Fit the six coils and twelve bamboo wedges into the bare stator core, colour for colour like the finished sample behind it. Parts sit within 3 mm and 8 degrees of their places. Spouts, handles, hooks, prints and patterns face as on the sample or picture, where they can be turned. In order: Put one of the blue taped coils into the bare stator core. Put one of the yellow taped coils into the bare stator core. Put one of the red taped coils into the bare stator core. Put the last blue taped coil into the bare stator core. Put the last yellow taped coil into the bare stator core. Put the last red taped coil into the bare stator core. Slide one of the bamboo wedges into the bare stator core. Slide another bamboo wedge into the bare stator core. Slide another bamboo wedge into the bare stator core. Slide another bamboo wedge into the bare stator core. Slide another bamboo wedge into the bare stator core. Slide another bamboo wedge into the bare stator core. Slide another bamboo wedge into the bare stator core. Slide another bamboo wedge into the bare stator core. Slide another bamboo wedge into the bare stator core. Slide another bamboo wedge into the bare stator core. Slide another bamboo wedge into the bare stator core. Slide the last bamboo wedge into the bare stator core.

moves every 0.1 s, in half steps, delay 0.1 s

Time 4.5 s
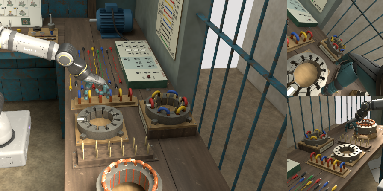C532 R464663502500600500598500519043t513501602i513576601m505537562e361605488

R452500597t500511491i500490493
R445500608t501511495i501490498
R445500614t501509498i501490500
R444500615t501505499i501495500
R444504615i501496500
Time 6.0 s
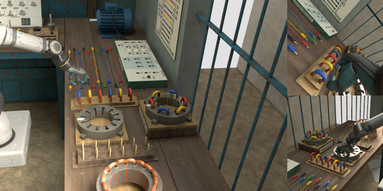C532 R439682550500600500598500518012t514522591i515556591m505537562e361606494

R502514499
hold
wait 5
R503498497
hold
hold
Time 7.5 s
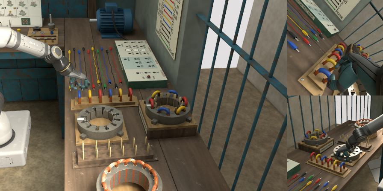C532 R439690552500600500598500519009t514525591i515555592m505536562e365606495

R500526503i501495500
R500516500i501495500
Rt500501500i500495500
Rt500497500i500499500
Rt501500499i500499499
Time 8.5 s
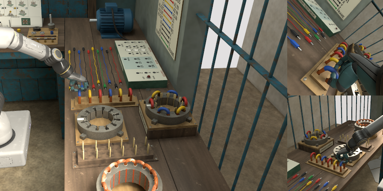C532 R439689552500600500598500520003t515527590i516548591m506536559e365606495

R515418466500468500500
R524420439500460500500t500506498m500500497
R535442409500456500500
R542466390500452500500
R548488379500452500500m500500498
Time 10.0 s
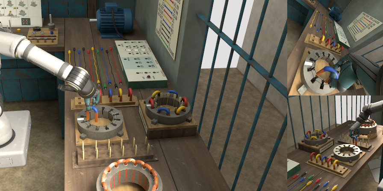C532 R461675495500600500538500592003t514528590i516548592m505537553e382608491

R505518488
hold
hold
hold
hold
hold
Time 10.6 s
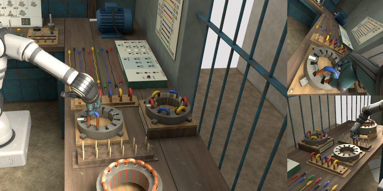C532 R462678494500600500533500595003t514528590i516548592m505537553e385609492

hold
hold
R500500500
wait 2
R500506500503502500500
R497514500505504503500
R497516500
R499516498504502502500
R500514500
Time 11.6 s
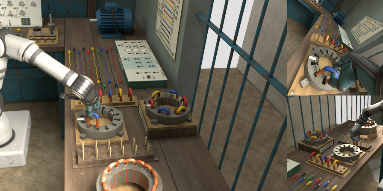C532 R461680494499600502534498594003t514528590i516548592m505537553e386609492

R500514500
R500514500
R499514498
Rt502505498i501494496
hold
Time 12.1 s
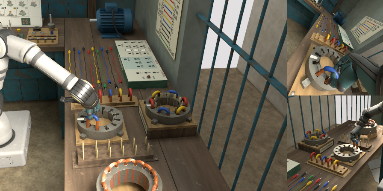C532 R461683494499600503534498594003t514528590i516548592m505537553e387609492

R502502499
hold
hold
R502502499t501509497i501491495
R502504499t501511496i501489494
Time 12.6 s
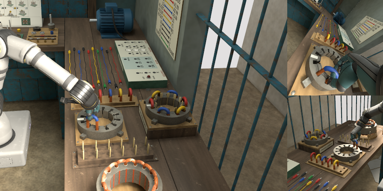C532 R461683494499600503534498594003t515528590i516548591m505537553e387610492

R502506499i502489494
R502508499
R500508500i499489493
hold
hold
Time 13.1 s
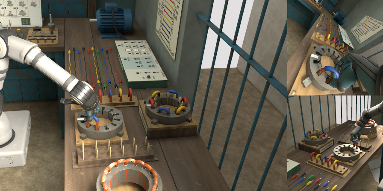C532 R461684494499600503534498594002t514528590i515548591m505537553e388610492

hold
R500512500
R500522500
R502532499
R502536499
R502536499
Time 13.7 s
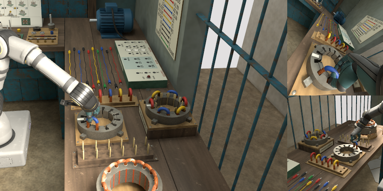C532 R461687494499600503534497594002t515528590i515548591m505537553e389610492

R502534499
R500528500
R500522500
hold
R502510499
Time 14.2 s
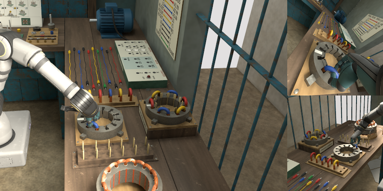C532 R461692494499600503534498594002t515528590i515548591m505537553e391611492

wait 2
R502504499t501508498i501492496
R502502499t500503499i500497499
Rt500499500i500501500
R500500500t500499500
R500486500t500498500i500501500
R500470503500502500500t500497501i500502500
R499452517500512500500t499495501i499506500m500500501
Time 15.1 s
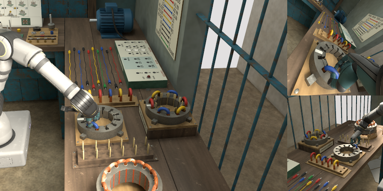C532 R461691494499600503534498594005t515526590i515550591m505537553e390611492

R493446538500524500500t500496500i499506500m500499505
R489456573498536501500t500499500m500498506
R483472602498544501500m500499506
R480488626498548501500i500501500m500500505
R478496633499548498500
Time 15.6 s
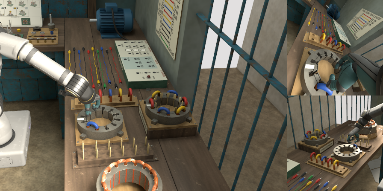C532 R460683504499600502551499586011t514523590i514556591m505536559e378607491

R476498634499548498500
R478498633499548498500
R480498626500550500500
R481500619500550500500
R483502605502550499500
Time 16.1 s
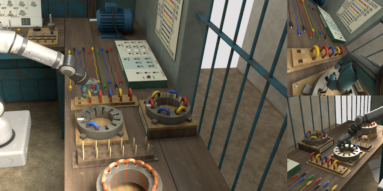C532 R454683535499600500581501559011t514523590i514556591m505536562e368605491

R486504591502550499500
R489506573502550499500
R493510556500548500500
R498512534502538499500
R500514516502526499500
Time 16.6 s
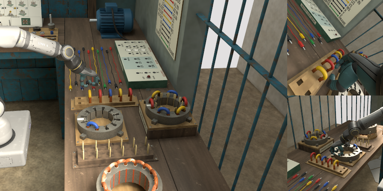C532 R451684553499600500596501527011t514523590i514556591m505536562e372606497

R501510504502514499500
hold
hold
hold
hold
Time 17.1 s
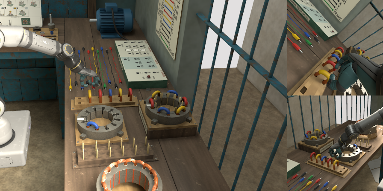C532 R451686555500600500598500519011t514523590i514556591m505536562e373606498

hold
hold
R502500496
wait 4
R500514500
R500530500t500503500i500498500
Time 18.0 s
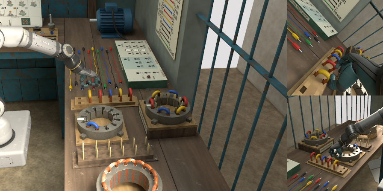C532 R451686554500600500598500519011t514523590i514556591m505536562e373606498

R499540498t500505500i500495500
R500538497
R500526497i500495500
R502514499i500495500
Rt500501500i500495500
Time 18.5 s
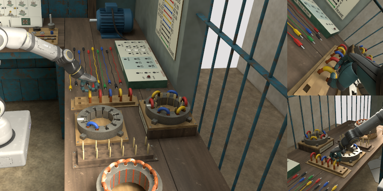C532 R451693554500600500598500519004t514528590i515551592m505536562e375607500

R502502499t500497500i500499500
Rt500500499i500499499
R502500499t501503498i501497498m500500498
R502486499t501505497i501496497m500500497
R502470499500502500500
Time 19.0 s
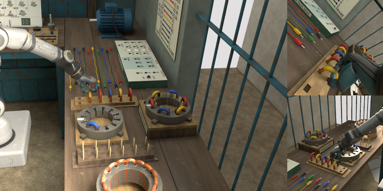C532 R451693554500600500598500519003t515527590i515549591m505536561e375607500

R502448499500512500500t501506498i501495498m500500497
R500436497500522500500m500500497
R501428492498532501500
R503426485500540500500i500494497m500500497
R505430475500544500500
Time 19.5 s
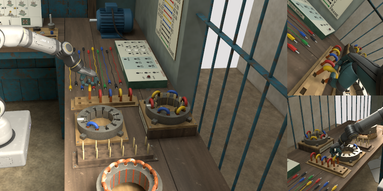C532 R451682553500600500600500505003t515528590i516549592m505536557e372606497

R505436464500546500500
R506448452500546500500i501494497m500501498
R509462440500546500500
R509478431500546500500
R510488426500546500500
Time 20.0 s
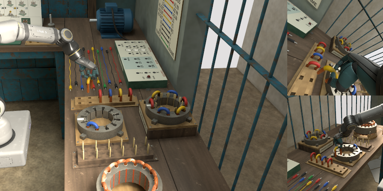C532 R452670544500600500596500471003t515527590i515549591m505537553e370606496

R510496426498546501500
R510504426498546501500
R509514431498546501500
R507526438500546500500
R506534455500544500500
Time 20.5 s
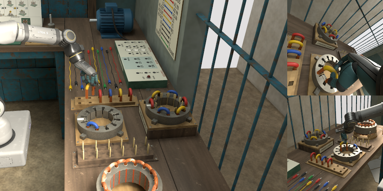C532 R454670529500600500580500440003t515527590i515549591m505537553e371606495

R505538472500540500500
R502534487500526500500
R502524496
R502514499
hold
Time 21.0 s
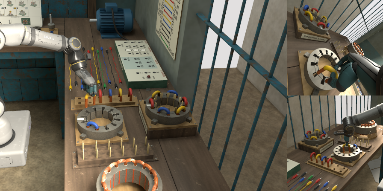C532 R454677524500600500565500424003t515527590i515548591m505537553e375607497

hold
hold
hold
R499506496504496499500
R498512494507494496500
R498516494507494496500
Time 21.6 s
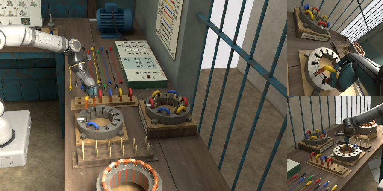C532 R454679524501600502567501426003t515527590i515548591m505537553e374606497

R499514498506496498500
R500514500
R502514499
R502514499
R502512499
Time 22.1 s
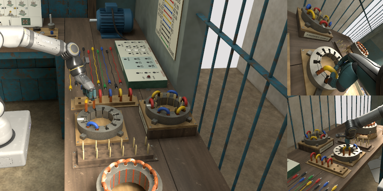C532 R454682524502600505568502427003t515527590i515548591m505537553e374606496

R500508500
hold
hold
hold
R502504499t500509496i502491495
R502508499t500511495i502489494
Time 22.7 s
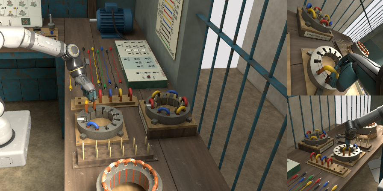C532 R454683524502600505568502427003t515527590i515548591m505537553e374606497

R500514497
R500522497t500511495
R502530499
R502538499
R502538499
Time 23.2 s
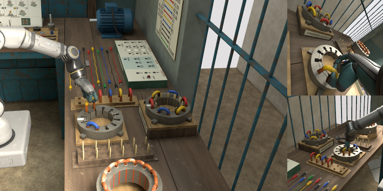C532 R454686524502600505568502427002t515528589i519547591m505537553e375607498

R500538500
R502532499
R502524499
hold
hold
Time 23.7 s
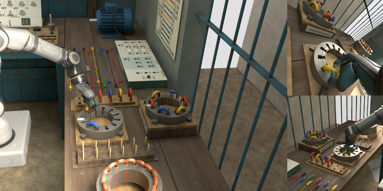C532 R454692524502600505568502427002t515528589i519547591m505537553e377607499

Rt501511496
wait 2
R502504499t501505498i498493496
R502502499t499500500i500499500
R502500499t500499500i501501500
R500498500t500499500i501502500
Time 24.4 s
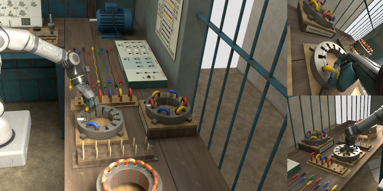C532 R454692524502600505568502427003t515527589i519548591m505537553e377607499

R500486500t500498500i501502500
R501470502500498500500t499497501i500503500
R504456507499488498500t499495501i498507500m500499504
R507450518499476498500t499497500i496506500m500500505
R510460533497464500500t500499500m500500505
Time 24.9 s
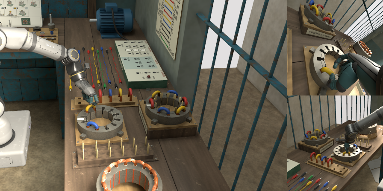C532 R454687525502600504571502429010t515523590i519554591m505537555e375607498

R514472546498458501500i497501500m500500505
R516484555498454501500m500500504
R517492559497452500500i498500500
R517496559497452500500m500500502
R517498559499452498500t499500500
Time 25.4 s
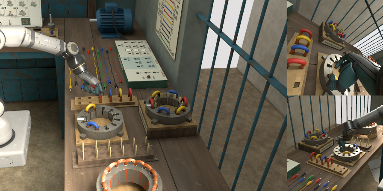C532 R457682535501600503590501456012t515523590i515556591m505537562e374607497

R517500559499452498500
R517502559499452498500
R517502559497452500500
R516504558498454501500
R517508554500454500500
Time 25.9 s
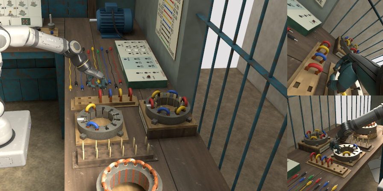C532 R460683548500600501600500490011t514523590i514556591m505537562e377607500

R514512546500456500500
R511514531499464498500
R506514516500476500500
R502510506500486500500
hold
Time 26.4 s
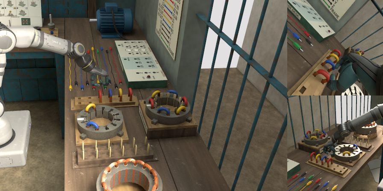C532 R462685556500600500598500518011t514523590i514556591m505537562e382609502

hold
hold
R499514498
R497530500t500502500i500498500
R497540503t501505500i501495500
R498538501
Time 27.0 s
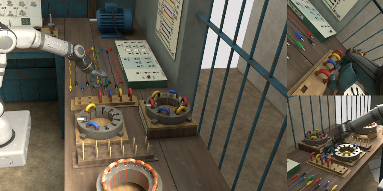C532 R462689557500600500598500519010t514523590i514555591m505537562e383609503

R500526500i500495500
R502516499i500495500
Rt500501500i500495500
Rt500497500i500499500
Rt500500499i500499499m500500499
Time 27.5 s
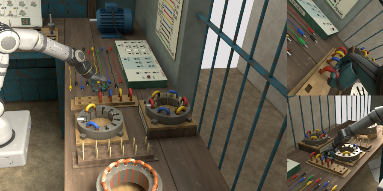C532 R462693557500600500598500519003t515527590i515549592m505537562e384610504

R499500498t500503498i500497498m500500497
R499486498t500505498i501496498
R500470497m500500497
R500446497t501506498i501495498m500500497
R500428494
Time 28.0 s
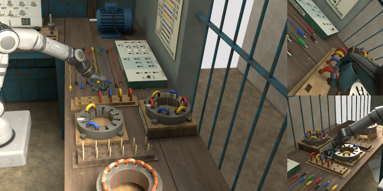C532 R462691557500600500598500519003t515527590i516548591m506537559e382609503

R497408481i501494497m500500497
R493400464i501494497
R483412435t500506498m500500497
R475436407
R471466387
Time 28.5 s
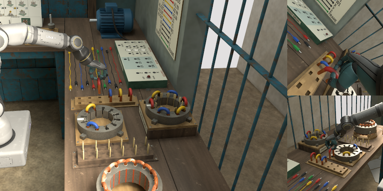C532 R461673552500600500598500519003t515527590i516548591m506537555e375607497

R471484377m500501498
R469496376e428500451
R469500376
R470502386
R473504396
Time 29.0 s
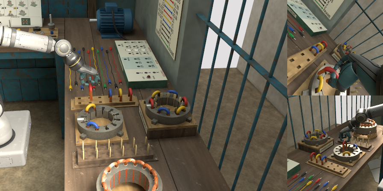C532 R453669524500600500598499519003t515528590i516548592m506538553e356606485

R478514413
R484526429
R491536453
R495538473
R498532489
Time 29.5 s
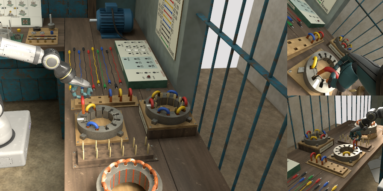C532 R449673508500600500598500519003t515528590i516548592m506538553e350607481

R502524496
hold
hold
hold
R500500500
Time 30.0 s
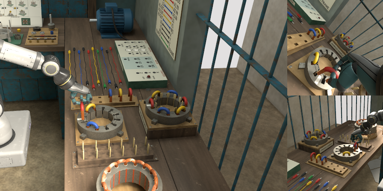C532 R449678507500600500598500519003t515528590i516548592m506538553e351607481

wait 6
R503498500
hold
hold
hold
R503506500504504505500t502506498
R504512502507506508500
R504516502507506508500
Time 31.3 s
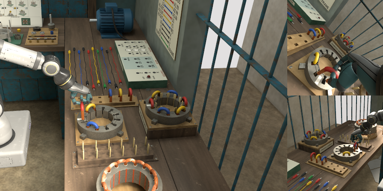C532 R449679507498600501598502517003t516528590i516548592m506538553e352607481

R501516502
R500516500
R500516500
R502514499
R502512499
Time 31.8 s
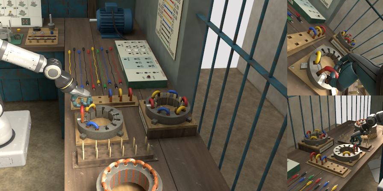C532 R449682507496600503599503516003t516528590i516548592m506538553e354607482

hold
hold
hold
hold
R500506500t500507497i501493497
R500508500t501511495i502490494
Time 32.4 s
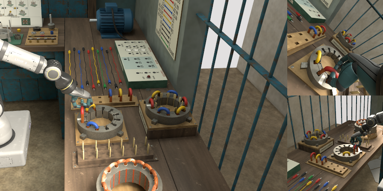C532 R449683507497600503599503516003t516528590i516548591m506538553e354606482

R500516500i502489494
R502522499
R502530499t501511495
R502538499
R502540499
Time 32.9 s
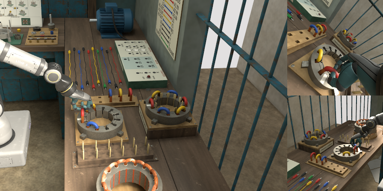C532 R449687507497600503599503516002t516528590i517548591m506538553e356606483

R500538500
R500530500
R500522500
R502514499
hold
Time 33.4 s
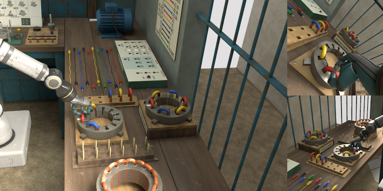C532 R449692507497600503599503516002t516528590i517548591m506538553e359606484

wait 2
R502504499t500505498i500494497
R502502499t500501500i500499500
R502500499t500499500i500501500
R500498500t500498500i500502500
R500486500t500498500i500502500
R501472502t500497500i500503500
R509454513t499495501i499507500m500499504
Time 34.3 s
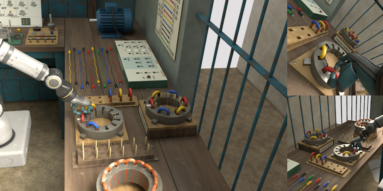C532 R449691507496600503599503516006t516526590i516550591m506538553e358606484

R518448532t499497501i499506500m500500505
R532458562m500500505
R545474588499500498500i499501500m500500505
R553488607m500500504
R557496615499498498500m500499504
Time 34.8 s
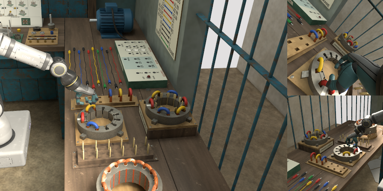C532 R453683516496600503599503516012t515522591i515556592m506537558e360606486

R557500618500498497500
R558500616499496496500
R553500610
R550500600499498496500
R543504587499498496500
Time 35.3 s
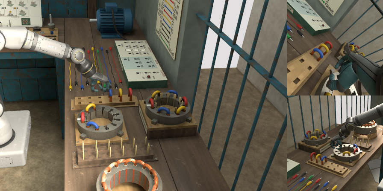C532 R467682544498600501598502517012t515522591i514556591m506536562e380608499

R537506574
R530508559
R522510547
R514514528499498498500
R508514512
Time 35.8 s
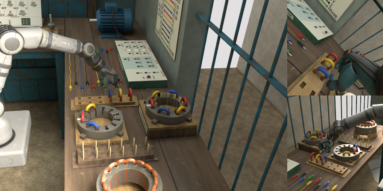C532 R473684558500600500598500518012t515522591i514556591m506536562e388612507

R504510502
R502504499
hold
hold
hold
